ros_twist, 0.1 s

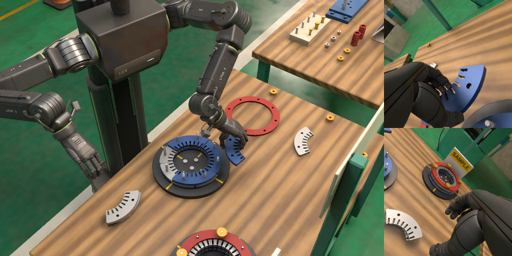R 453 -359 237, 0 0 -100, 96 29 0, 54, tips 13 6 105, 17 73 105, 4 72 106, -11 72 102, -23 75 92. L 559 80 108, 0 0 -100, -62 -79 0, 41, tips 12 -13 104, 17 -66 105, 3 -66 105, -10 -68 102, -23 -69 92. Base. Camera 1227 -578 1172, -55 41 -72, 60 80 -1

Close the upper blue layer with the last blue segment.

right_twist: {linear: {x: 0.000, y: 0.000, z: 0.000}, angular: {x: 0.00, y: 0.00, z: 0.00}}
right_gripper: {position: 0.054}
right_thumb: {thumb_x: 0.000, thumb_y: 0.000, thumb_z: 0.000}
right_index: {index_x: 0.000, index_y: 0.000, index_z: 0.000}
right_middle: {middle_x: 0.000, middle_y: 0.000, middle_z: 0.000}
right_ring: {ring_x: 0.000, ring_y: 0.000, ring_z: 0.000}
right_little: {little_x: 0.000, little_y: 0.000, little_z: 0.000}
left_twist: {linear: {x: 0.000, y: 0.000, z: 0.000}, angular: {x: 0.00, y: 0.00, z: 0.00}}
left_gripper: {position: 0.026}
left_thumb: {thumb_x: 0.000, thumb_y: 0.000, thumb_z: 0.000}
left_index: {index_x: 0.000, index_y: 0.000, index_z: 0.000}
left_middle: {middle_x: 0.000, middle_y: 0.000, middle_z: 0.000}
left_ring: {ring_x: 0.000, ring_y: 0.000, ring_z: 0.000}
left_little: {little_x: 0.000, little_y: 0.000, little_z: 0.000}
cmd_vel: {linear: {x: -0.129, y: -0.253}, angular: {z: 0.12}}
